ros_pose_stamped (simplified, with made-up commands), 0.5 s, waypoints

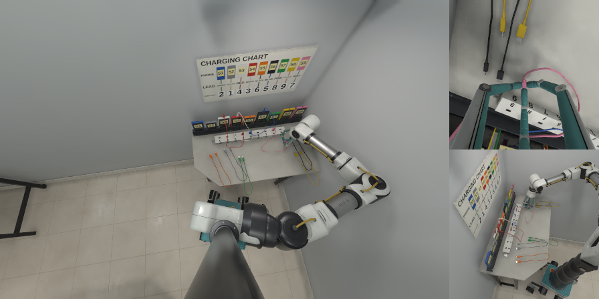R 573 -301 41, 10 12 -99, -34 94 7, 6, tips 0 -9 198, 9 6 199, -7 5 199. Base. Camera 38 1 1080, 35 8 -93, 20 -98 -1
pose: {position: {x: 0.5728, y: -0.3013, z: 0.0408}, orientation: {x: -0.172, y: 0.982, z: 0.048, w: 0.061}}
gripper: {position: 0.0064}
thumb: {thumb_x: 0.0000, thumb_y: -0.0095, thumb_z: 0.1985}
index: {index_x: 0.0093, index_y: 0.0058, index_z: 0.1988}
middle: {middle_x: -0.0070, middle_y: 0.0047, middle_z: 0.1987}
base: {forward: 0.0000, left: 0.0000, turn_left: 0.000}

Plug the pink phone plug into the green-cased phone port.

pose: {position: {x: 0.6100, y: -0.2809, z: 0.1062}, orientation: {x: -0.044, y: 0.994, z: 0.055, w: 0.087}}
gripper: {position: 0.0000}
thumb: {thumb_x: 0.0000, thumb_y: -0.0050, thumb_z: 0.1975}
index: {index_x: 0.0044, index_y: 0.0018, index_z: 0.1969}
middle: {middle_x: -0.0025, middle_y: 0.0016, middle_z: 0.1972}
base: {forward: 0.0000, left: 0.0001, turn_left: 0.000}
